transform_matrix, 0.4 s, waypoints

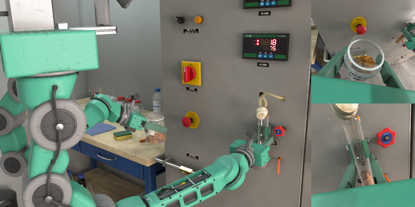R 674 -190 251, 93 33 16, 34 -94 0, 31. L 417 89 256, 90 -8 -42, -9 -100 0, 78. Base. Camera -107 -959 649, 42 87 -25, 89 -45 -4
right matrix: -0.150 0.335 0.930 0.674 -0.051 -0.942 0.331 -0.190 0.987 0.002 0.158 0.251; gripper: 0.031
left matrix: 0.422 -0.088 0.902 0.417 -0.036 -0.996 -0.080 0.089 0.906 0.001 -0.424 0.256; gripper: 0.078
base: 0.000 0.000 0.000

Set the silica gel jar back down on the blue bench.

right matrix: -0.150 0.336 0.930 0.675 -0.051 -0.942 0.332 -0.190 0.987 0.002 0.159 0.253; gripper: 0.050
left matrix: 0.421 -0.088 0.903 0.417 -0.036 -0.996 -0.080 0.089 0.906 0.001 -0.423 0.256; gripper: 0.073
